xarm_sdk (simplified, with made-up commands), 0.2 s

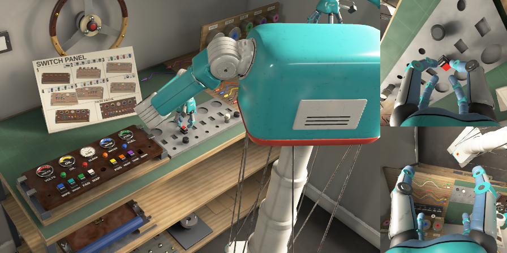R 387 -160 474, 0 0 -100, 0 100 0, 126, tips 0 -73 123, 72 0 123, 0 72 123, -72 0 123. L 346 343 68, 1 -2 -100, -57 82 -2, 35, tips 0 24 123, 24 0 123, 0 -24 123, -24 0 123. Base. Camera -996 509 1111, 78 -11 -62, -9 -99 6
right.set_servo_cartesian([387.1, -159.6, 473.8, -180.0, -0.1, -180.0])
right.set_gripper_position(850)
right.move_thumb(0.0, -72.6, 123.2)
right.move_index(72.4, 0.0, 123.3)
right.move_middle(0.0, 72.4, 123.3)
right.move_ring(-72.4, 0.0, 123.3)
left.set_servo_cartesian([346.0, 343.4, 68.0, -178.8, -0.3, -145.0])
left.set_gripper_position(233)
left.move_thumb(0.0, 24.3, 123.5)
left.move_index(23.6, 0.0, 123.1)
left.move_middle(0.0, -23.6, 122.7)
left.move_ring(-23.5, 0.0, 122.9)
base.move(0.0, 0.0, 0.0)

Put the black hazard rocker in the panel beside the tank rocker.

left.set_servo_cartesian([348.8, 345.6, 53.7, -179.8, 0.0, -144.5])
left.move_thumb(0.0, 24.1, 123.8)
left.move_index(23.9, 0.0, 123.2)
left.move_middle(0.0, -23.9, 122.8)
left.move_ring(-23.9, 0.0, 123.0)
